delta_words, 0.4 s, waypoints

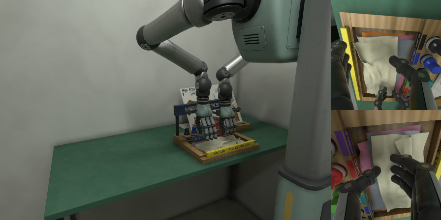R 317 426 1070, 4 99 -9, 42 -10 -90, 17, tips 0 -18 145, 23 16 146, 0 16 146, -23 16 146. L 170 381 974, -1 100 1, -41 -1 91, 73, tips 0 15 146, 23 -76 146, 0 -76 146, -23 -76 146. Base. Camera 490, -1 26 97, 100 3 0

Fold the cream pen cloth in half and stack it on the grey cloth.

R left 2 down 3 tipaway 0 open 1t500500500i500500500m500500500r500500500 L right 0 open 1t500501500i500501500m500500500r500500500 B500500500
